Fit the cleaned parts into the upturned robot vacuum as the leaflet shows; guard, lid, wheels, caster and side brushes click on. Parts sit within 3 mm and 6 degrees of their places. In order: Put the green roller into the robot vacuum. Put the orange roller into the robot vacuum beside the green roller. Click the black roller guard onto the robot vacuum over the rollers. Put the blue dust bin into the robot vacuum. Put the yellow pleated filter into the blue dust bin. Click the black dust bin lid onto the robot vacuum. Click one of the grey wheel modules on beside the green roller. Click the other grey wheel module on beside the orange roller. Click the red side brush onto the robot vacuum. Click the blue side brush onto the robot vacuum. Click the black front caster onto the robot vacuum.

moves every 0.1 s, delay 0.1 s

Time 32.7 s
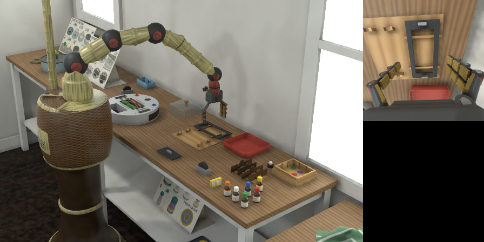C524 R545822962500600500577500563128e464688942

hold
hold
hold
R498503501
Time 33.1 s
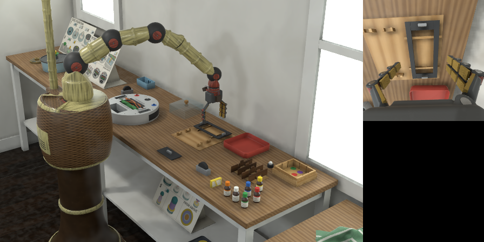C524 R545823962500600500577500563128e464688942

R498509501
R497518502
R497523503
R496524503
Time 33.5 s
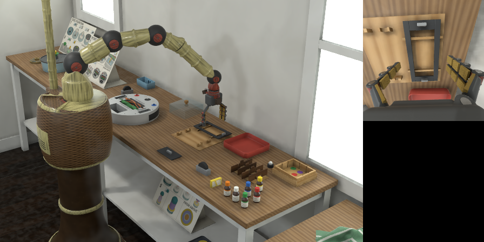C524 R544830963500600500577500563128e465693943

R497520502
R498513501
R498507500
hold
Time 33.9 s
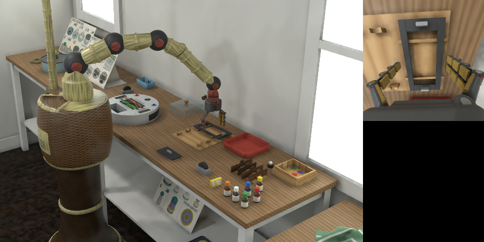C524 R544837964500600500577500563128e466699944

hold
hold
R498498500500500500468
hold
hold
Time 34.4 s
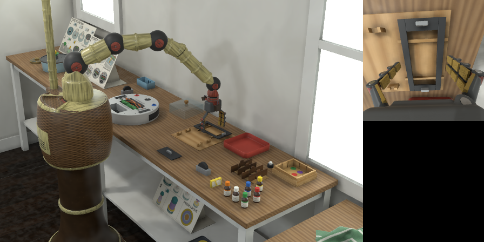C524 R544837964500600500577500563128e466699944

hold
hold
hold
hold
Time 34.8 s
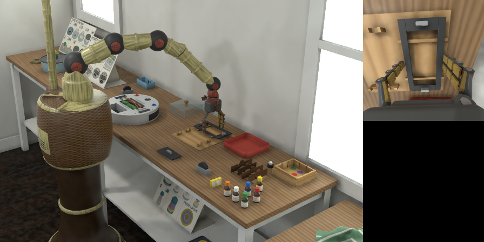C524 R544837964500600500577500563108e466699944

hold
hold
hold
R499497500
R499494500
